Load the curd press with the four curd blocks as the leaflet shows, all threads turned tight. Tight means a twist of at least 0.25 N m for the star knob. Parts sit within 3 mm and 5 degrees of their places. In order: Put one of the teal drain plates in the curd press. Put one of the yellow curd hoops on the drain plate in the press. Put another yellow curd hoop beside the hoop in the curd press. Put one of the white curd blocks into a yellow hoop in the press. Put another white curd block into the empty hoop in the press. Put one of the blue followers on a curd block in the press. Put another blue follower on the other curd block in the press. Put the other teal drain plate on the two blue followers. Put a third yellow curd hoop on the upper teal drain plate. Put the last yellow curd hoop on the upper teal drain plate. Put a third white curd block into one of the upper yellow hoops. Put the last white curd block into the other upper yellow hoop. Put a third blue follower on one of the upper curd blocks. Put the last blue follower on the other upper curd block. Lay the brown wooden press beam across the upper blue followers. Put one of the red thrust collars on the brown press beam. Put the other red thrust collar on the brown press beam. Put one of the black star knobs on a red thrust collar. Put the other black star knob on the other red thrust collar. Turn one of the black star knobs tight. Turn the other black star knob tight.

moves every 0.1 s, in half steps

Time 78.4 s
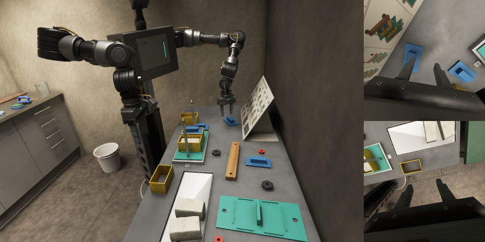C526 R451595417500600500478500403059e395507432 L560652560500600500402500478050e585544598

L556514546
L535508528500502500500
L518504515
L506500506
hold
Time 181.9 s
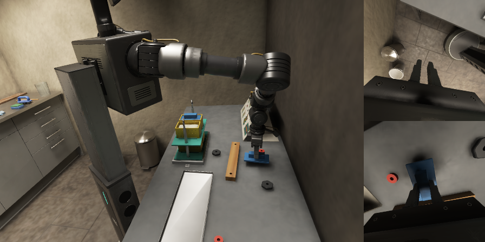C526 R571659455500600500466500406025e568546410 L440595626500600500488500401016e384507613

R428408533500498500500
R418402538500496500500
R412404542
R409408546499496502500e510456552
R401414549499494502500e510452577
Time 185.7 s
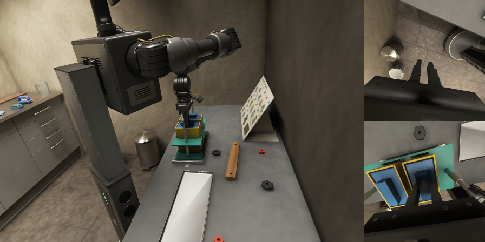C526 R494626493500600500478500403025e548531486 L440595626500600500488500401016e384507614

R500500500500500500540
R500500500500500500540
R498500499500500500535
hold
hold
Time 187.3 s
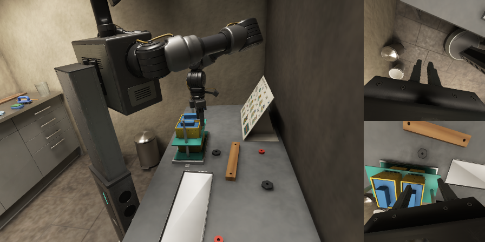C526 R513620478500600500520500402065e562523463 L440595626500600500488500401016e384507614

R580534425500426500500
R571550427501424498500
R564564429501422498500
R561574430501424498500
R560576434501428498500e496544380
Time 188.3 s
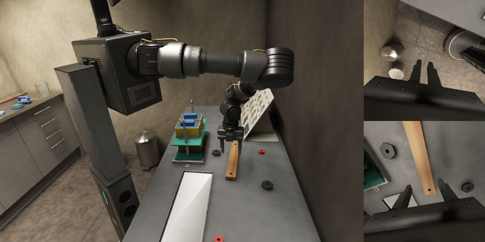C526 R542649449500600500594500467065e567544406 L440595626500600500488500401016e384507613

R509510492501494498500
hold
hold
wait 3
R500504506
R502510513
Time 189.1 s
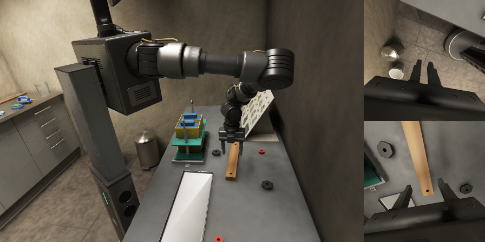C526 R542650449500600500595500468065e567544405 L440595626500600500488500401016e384507613

R508520526
R514530540
R516542552
R517548556
R513554544
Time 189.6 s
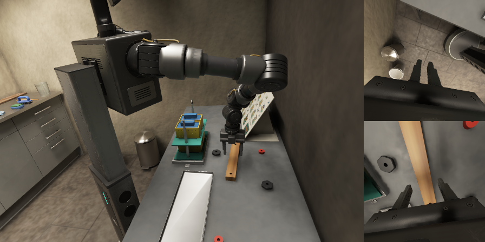C526 R545659460500600500595500468065e567550417 L440595626500600500488500401016e384507613

R508556526500500500500
R504550508
R502538501
R500522500e497510508
R498512499
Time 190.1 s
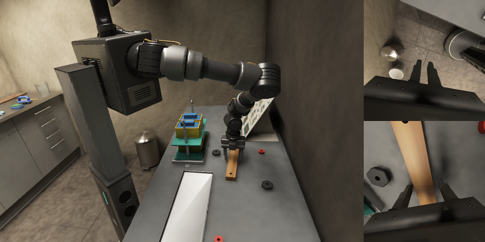C526 R547670463500600500595500468065e566558422 L440595626500600500488500401016e384507613

R499504502
R500502500
hold
hold
R500500500500500500467
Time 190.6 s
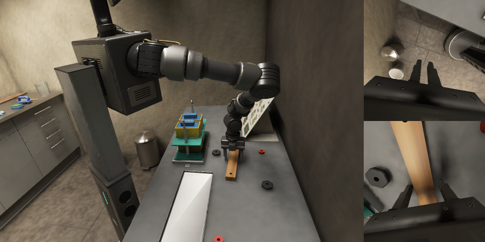C526 R547671463500600500595500468065e566558423 L440595626500600500488500401016e384507613

hold
hold
hold
hold
hold
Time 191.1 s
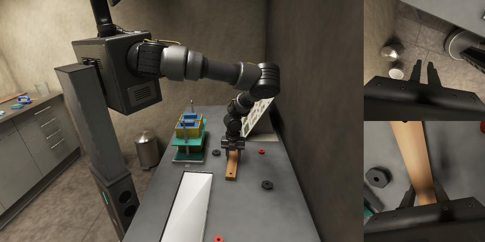C526 R547671463500600500595500468043e566558423 L440595626500600500488500401016e384507613

R500496500
R500490500
R500472500
R497452501
R491428509
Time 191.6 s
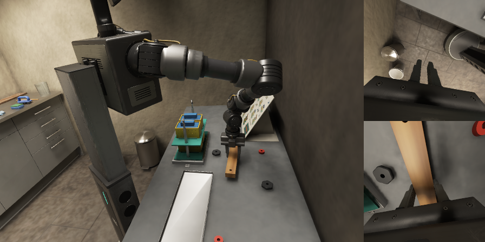C526 R546664463500600500595500468043e567555422 L440595626500600500488500401016e384507613

R479406525500498500500
R463396542500496500500e514440540
R449396559499496502500
R439400568497496501500
R434402577500494500500
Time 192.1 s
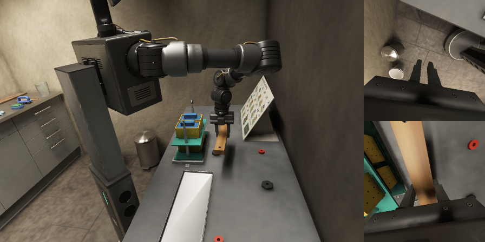C526 R535638476500600500596500471043e569541433 L440595626500600500488500401016e384507613

R432406577500494500500
R429406573500494500500e479434613
R425406572e468418616 Le500498500
R420408568500496500500e454400618
R416416561499494502500e446406604
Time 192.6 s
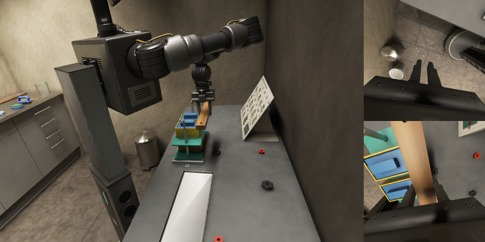C526 R516614495500600500597500475043e562521462 L440595626500600500488500401016e384506613

R411428552e439426595
R415444539500496500500
R429460529500498500500
R449474519
R469486511
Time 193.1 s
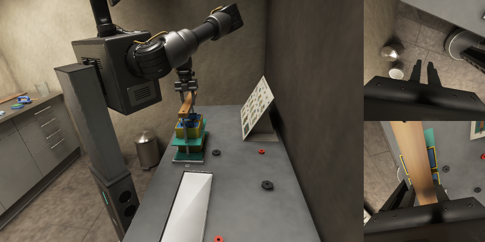C526 R498603503500600500597500477043e549508481 L440595626500600500488500401016e384506613

R485494506
hold
hold
hold
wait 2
R498502499
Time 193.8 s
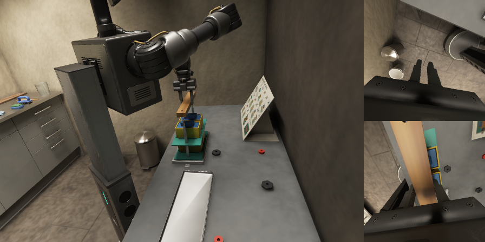C526 R497603504500600500597500477043e548508483 L440595626500600500488500401016e384506613

R500508500
R500514500
R500518500
R500518500
R500516500
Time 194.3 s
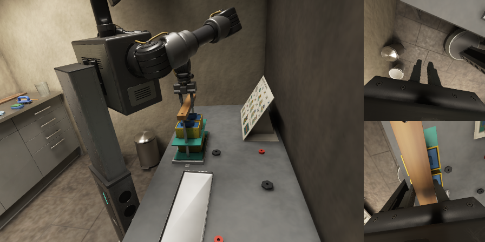C526 R497607504500600500597500477043e548511484 L440595626500600500488500401016e384506613

R500510500
R500506500
hold
hold
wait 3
R500504500
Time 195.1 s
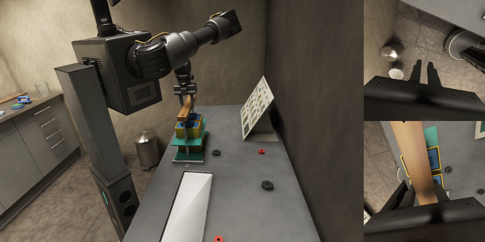C526 R497608504500600500597500477043e548513484 L440595626500600500488500401016e384506613

R498512499
R499528497
R501540498
R500544500
R500540500
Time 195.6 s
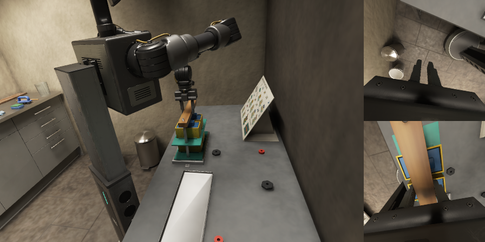C526 R496617504500600500597500477043e548521486 L440595626500600500488500401016e384506613

R501528498
R501516498
R500504500
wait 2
R500500500500500500519
hold
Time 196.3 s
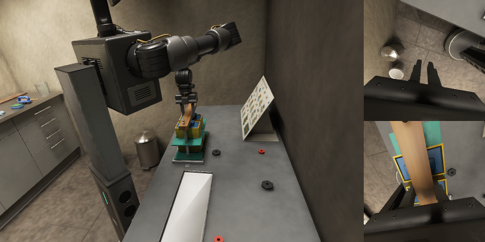C526 R497621504500600500597500477043e548525486 L440595626500600500488500401016e384506613

hold
hold
hold
hold
R500498500
R500492500
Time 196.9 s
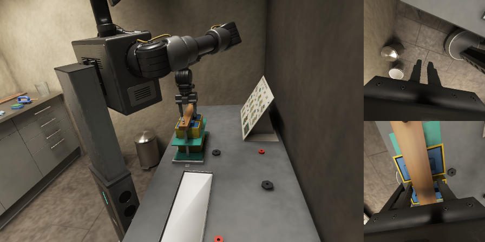C526 R497620504500600500597500477062e548525486 L440595626500600500488500401016e384506613

R500480500
R501468498
R518464496e513460479
R547468491e530462455
R579480484500502500500
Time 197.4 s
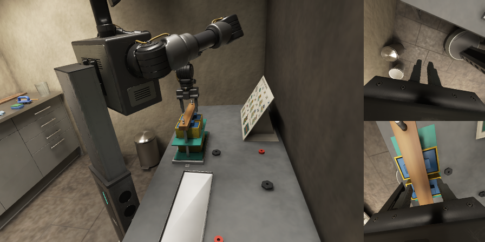C526 R501613503500600500597500477062e551517482 L440596626500600500488500401016e384507613

R605496476500508500500
R614520468499514502500
R616538463500520500500
R613552460500526500500
R609558458501528498500e534538406
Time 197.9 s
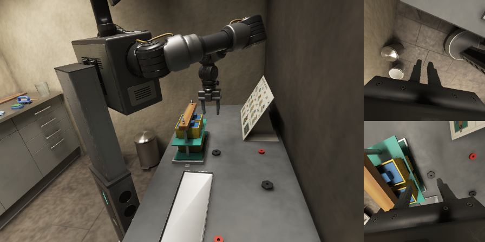C526 R529619496499600500593501464062e565522455 L440595626500600500488500401016e384506613

R606564460501530498500e522538421
R602566460500530500500
R604570461500530500500
R601572462501530498500
R601574462501528498500
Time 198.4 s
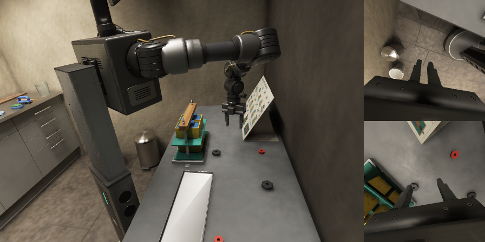C526 R556637485499600500580500440062e569533437 L440595626500600500488500401016e384506613

R599572461501526498500
R596570465500522500500
R589566468500516500500
R577558473501510498500
R559546480
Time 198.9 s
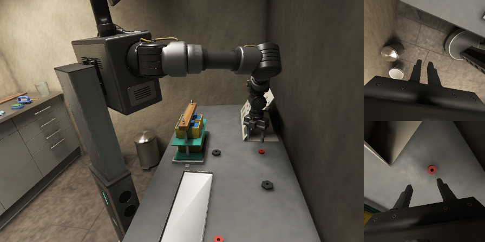C526 R580655476499600499569500427062e569544432 L440595626500600500488500401016e384506613

R540532488
R523518493
R510508495
R503502499
Re502494507
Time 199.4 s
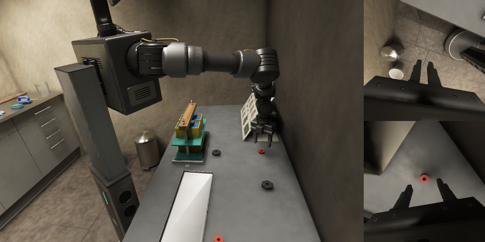C526 R586659474500600500568500427062e568547433 L440595626500600500488500401016e384506613

hold
hold
hold
hold
R500506500500500500490
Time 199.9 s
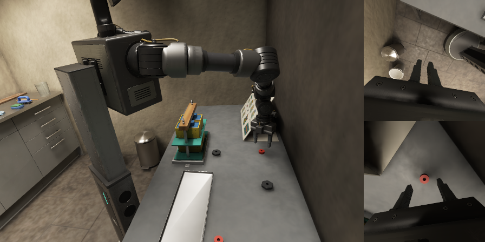C526 R586659474500600500568500427062e568547434 L440595626500600500488500401016e384507613

R500516500
R498530499
R497540501
R497542501
R500538500
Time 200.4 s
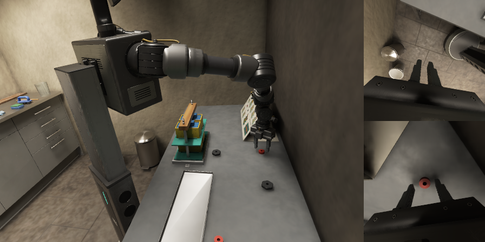C526 R586668474500600500568500427052e567552436 L440595626500600500488500401016e384507613

R500526500
R500514500
R501506498
hold
R500500500
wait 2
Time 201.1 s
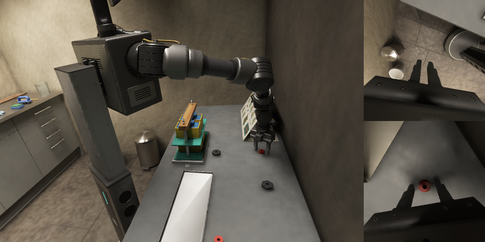C526 R586671474500600500568500427052e566555438 L440595626500600500488500401016e384507613

R500500500500500500469
hold
hold
hold
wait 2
R500496500500500500493
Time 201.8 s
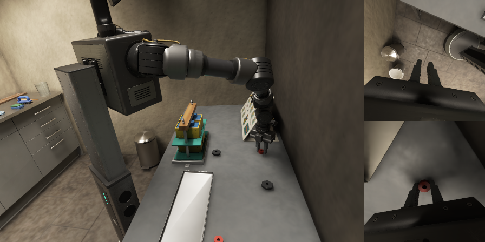C526 R586671474500600500568500427028e566556438 L440595626500600500488500401016e384507613

R500490500
R500476500
R498460499
R490438505
R475418513
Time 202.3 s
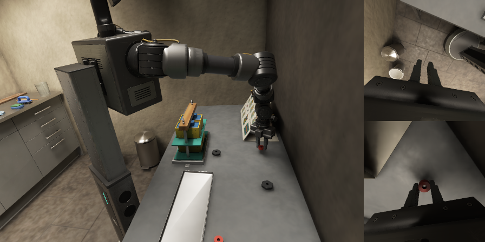C526 R585663475500600500568500427028e568549435 L440595626500600500488500401016e384507613

R456408523
R437410538
R420418549e504448518
R409424558
R407432564
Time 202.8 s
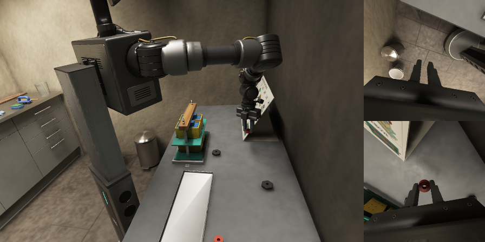C526 R568641485501600500568500427028e570535435 L440595626500600500488500401016e384506613

R406438566
R406440568
R408440568e485466577
R407440570e478462585
R409440571e474464584
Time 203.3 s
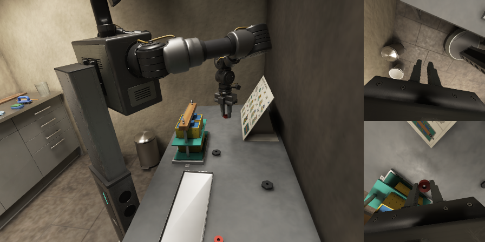C526 R544625502500600500568500427028e566527453 L440595626500600500488500401016e384507613

R409440571e467462586
R410440569e461458586
R411436570e449438589
R411434565e442434584
R414432562e442442573
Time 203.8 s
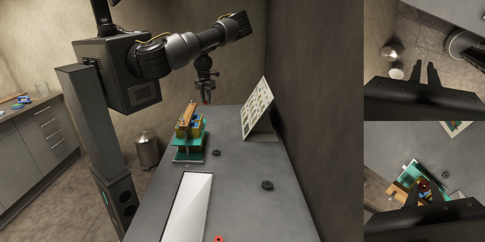C526 R521608520500600500568500427028e554514476 L440595626500600500488500401016e384506613

R420440556e443456563
R431450549e442448554
R443464538e448452542
R460476527
R474488515
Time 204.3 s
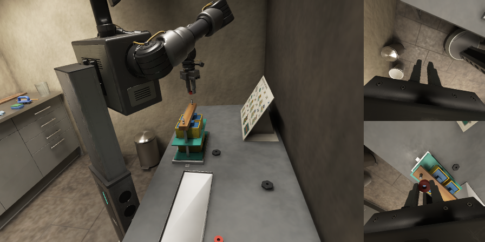C526 R504597531500600500568499427027e540502489 L440596626500600500488500401016e384507613

R489494507
hold
hold
hold
hold
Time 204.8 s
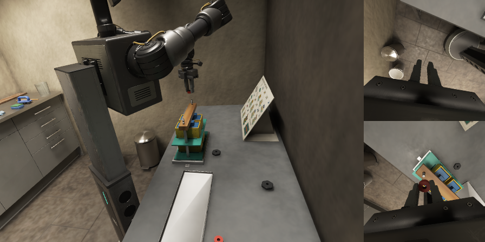C526 R503596532500600500568500427027e539502490 L440595626500600500488500401016e384507613

hold
R502508501
R506518502
R507536504
R507548504
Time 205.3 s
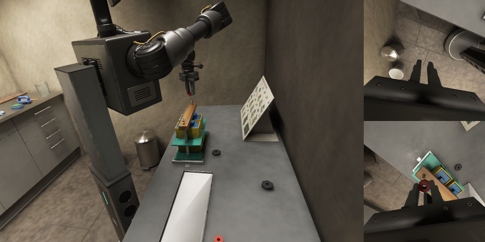C526 R503601533500600500568500427027e539505491 L440595626500600500488500401016e384507613

R503548503
R501538503
R500524500
R500512500
hold
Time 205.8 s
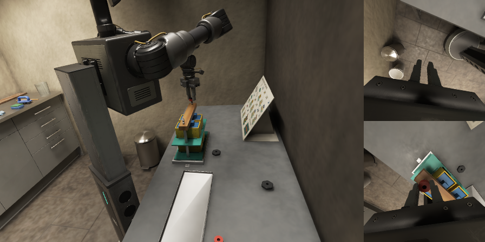C526 R504609534500600500568500427027e540512493 L440595626500600500488500401016e384507613

hold
hold
R501506498
R500512500
R500524500
R500530500
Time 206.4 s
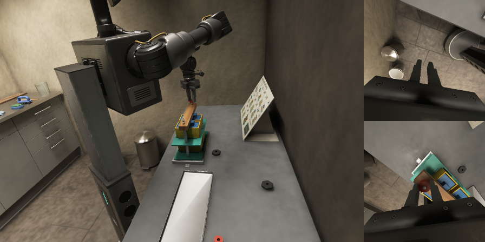C526 R504612534500600500568500427027e540514493 L440595626500600500488500401016e384507613

R501526498
R500514500
R500506500
hold
hold
R501500498500500500525
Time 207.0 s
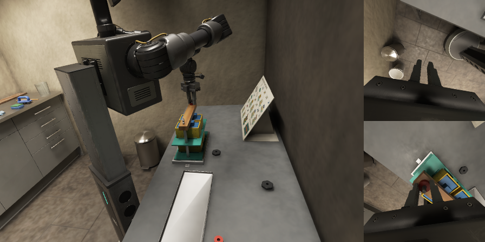C526 R504615534500600500568500427027e540517494 L440595626500600500488500401016e384507613

hold
hold
R500500500
hold
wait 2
R500494500
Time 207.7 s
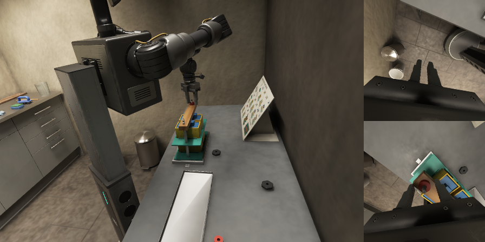C526 R504615534500600500568500427052e540517494 L440595626500600500488500401016e384507613

R500488500
R501478498
R501468496
R506458483500498500500e508460484
R511456466500496500500
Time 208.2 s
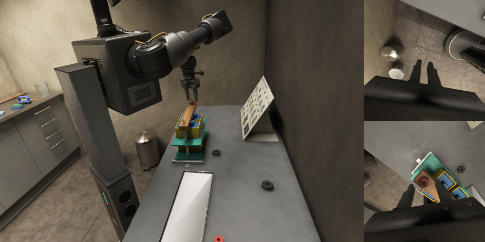C526 R504609533500600500569500427052e540511492 L440595626500600500488500401016e384507613

R525468439500492500500
R533486414500490500500
R540502406500488500500
R540510412499488502500
R530512430499492502500
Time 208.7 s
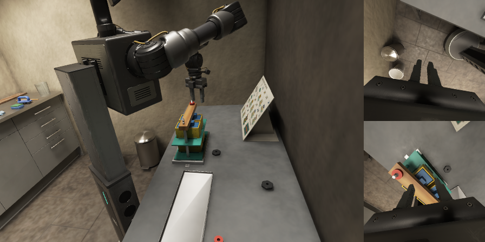C526 R513605513500600500575500434052e552508476 L440595626500600500488500401016e384506613

R520508448500494500500
R509504465
R504502482
R503500492
hold
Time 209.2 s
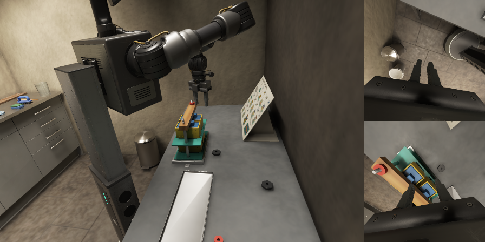C526 R515607505500600501577500436052e557509470 L440595626500600500488500401016e384506613

hold
hold
hold
B500500496
B498500486
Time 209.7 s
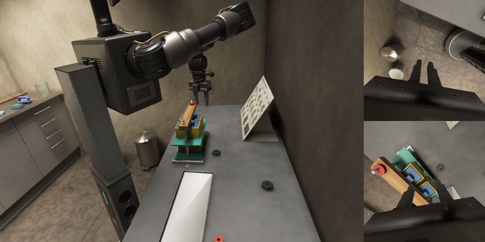C526 R516606504500600500576500435052e557509469 L441596626500600500487500401016e385506614

B496500470
R502500494 L503498497 B493500456
L506496494 B492500444
B491500436
R501500496500502500500 L501498496 B490501432
